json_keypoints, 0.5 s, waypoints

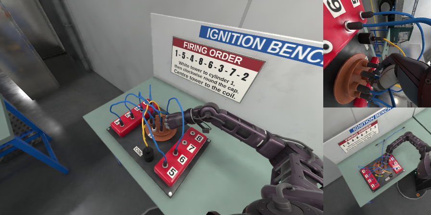R 472 -132 953, 67 21 -71, -29 96 0, 12, tips 13 22 104, 13 56 106, 5 36 62, -8 34 56, -18 33 50. Base. Camera 129 -20 1424, 68 -15 -72, -22 -98 0
{"arm": {"points": [391.3, -157.0, 1037.8, 476.9, -147.0, 952.8, 467.6, -116.8, 952.9], "thumb": [13.1, 22.2, 104.2], "index": [12.8, 56.4, 105.6], "middle": [5.0, 36.5, 62.1], "ring": [-8.2, 33.7, 55.7], "little": [-17.9, 32.9, 50.0]}, "base": [0.0, 0.0, 0.000]}

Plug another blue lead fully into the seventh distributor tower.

{"arm": {"points": [391.2, -157.7, 1039.6, 475.5, -144.2, 954.4, 468.4, -121.4, 954.3], "thumb": [12.7, 26.4, 104.6], "index": [13.8, 47.3, 105.3], "ring": [-8.3, 33.3, 56.5], "little": [-17.3, 33.2, 48.9]}, "base": [0.0, -0.2, -0.001]}
